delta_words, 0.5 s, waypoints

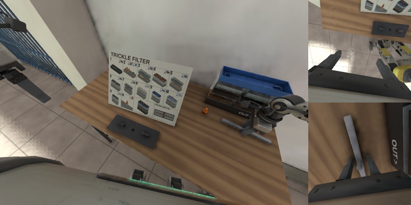R 461 495 214, 0 100 0, 56 0 83, 40. L -346 209 209, 0 100 0, 86 0 -51, 106. Base. Head 10 52. Camera 511, 0 79 62, 100 0 0

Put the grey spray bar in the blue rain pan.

R up 9 away 1 tipaway 0 close 40 B500500500
